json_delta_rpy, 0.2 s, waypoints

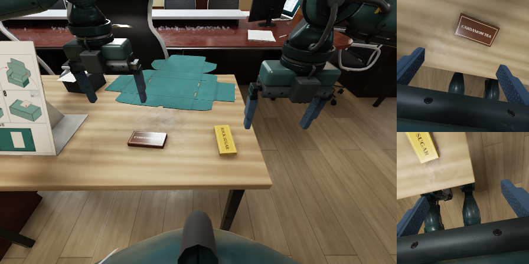R 383 -164 164, 0 0 -100, 0 -100 0, 110. L 462 191 175, 0 0 -100, 0 -100 0, 110. Base. Head 0 44. Camera 111 0 397, 72 0 -69, 0 -100 0

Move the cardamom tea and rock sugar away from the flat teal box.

{"right": {"position": {"x": 0.2, "y": -0.3, "z": -0.2}}, "left": {"position": {"x": 0.2, "y": -0.3, "z": -0.1}}, "base": {"forward": 7.5, "left": -0.6, "turn_left": 0.0}, "head": {"pan": 0.1, "tilt": 0.0}}
